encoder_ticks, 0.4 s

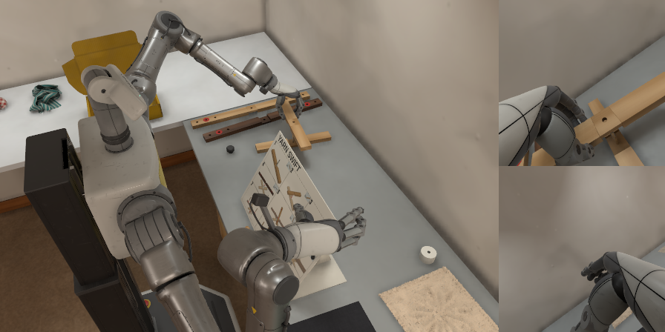R joints 12 62 55 129 -95 91 -93, 423 -368 456, 53 73 -43, 81 -59 0, 104, tips 9 -10 133, 25 112 135, 7 113 135, -11 113 131. L joints 82 82 -109 109 50 -21 69, 667 375 109, 3 -15 -99, -99 15 -5, 34, tips 14 -24 134, 24 -74 135, 6 -74 135, -11 -74 132. Torso joints 690. Base. Camera 122 -864 1125, 20 70 -69, 94 -33 -6
2184,2756,2674,3521,964,3085,988,104,9,-10,133,25,112,135,7,113,135,-11,113,131,2979,2985,811,3289,2614,1807,2834,34,14,-24,134,24,-74,135,6,-74,135,-11,-74,132,690,0,0,2048

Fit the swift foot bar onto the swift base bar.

2184,2755,2674,3521,964,3085,988,104,9,-10,133,25,112,135,7,113,135,-11,113,131,2951,2982,829,3283,2583,1808,2858,19,16,-67,116,22,-49,126,6,-61,131,-11,-67,130,690,0,0,2048
